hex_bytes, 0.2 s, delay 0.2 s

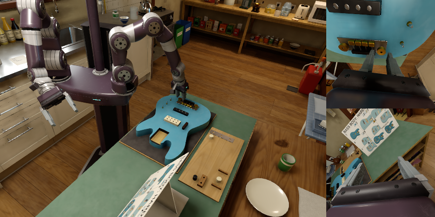R -376 594 678, 61 49 -62, -79 37 -49, 94. L 156 739 1078, 20 95 24, -77 0 63, 36. Base. Camera 1684, 4 61 79, 100 -6 0

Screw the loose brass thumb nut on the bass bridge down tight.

7FF7F98018008008000008107FF8057D895E7229ED800800800
